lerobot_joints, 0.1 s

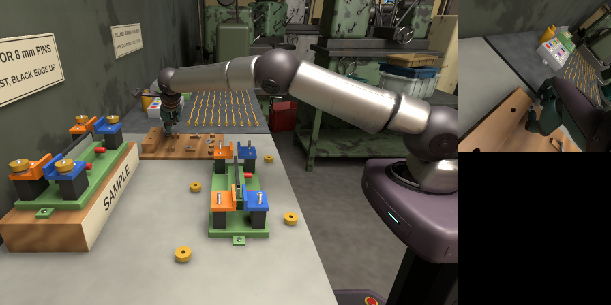R joints 19 73 -34 33 5 52 50, 697 -421 22, 0 0 -100, 25 -97 0, 17, tips 17 24 107, 17 70 108, 6 44 75, -9 40 66, -21 39 60. Torso joints 625. Base. Camera 502 531 408, -3 -90 -44, -100 2 1
{"j1.pos": 18.7, "j2.pos": 72.7, "j3.pos": -34.3, "j4.pos": 33.2, "j5.pos": 5.0, "j6.pos": 52.2, "j7.pos": 50.5, "grip.pos": 18, "thumb_x.pos": 16.9, "thumb_y.pos": 24.4, "thumb_z.pos": 106.7, "index_x.pos": 17.0, "index_y.pos": 69.8, "index_z.pos": 107.7, "middle_x.pos": 6.3, "middle_y.pos": 43.6, "middle_z.pos": 74.5, "ring_x.pos": -9.5, "ring_y.pos": 40.3, "ring_z.pos": 66.1, "little_x.pos": -20.7, "little_y.pos": 39.2, "little_z.pos": 59.6, "t1.pos": 624.9, "forward.pos": 0.0, "left.pos": 0.0, "turn_left.pos": 0.0}

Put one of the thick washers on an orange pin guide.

{"j1.pos": 18.5, "j2.pos": 73.8, "j3.pos": -34.3, "j4.pos": 33.7, "j5.pos": 5.0, "j6.pos": 50.9, "j7.pos": 51.1, "grip.pos": 19, "thumb_x.pos": 16.8, "thumb_y.pos": 23.8, "thumb_z.pos": 106.3, "index_x.pos": 16.9, "index_y.pos": 69.8, "index_z.pos": 107.3, "middle_x.pos": 5.9, "middle_y.pos": 43.5, "middle_z.pos": 74.0, "ring_x.pos": -9.5, "ring_y.pos": 40.3, "ring_z.pos": 66.1, "little_x.pos": -21.1, "little_y.pos": 39.2, "little_z.pos": 59.9, "t1.pos": 624.9, "forward.pos": -0.1, "left.pos": 0.0, "turn_left.pos": 0.0}
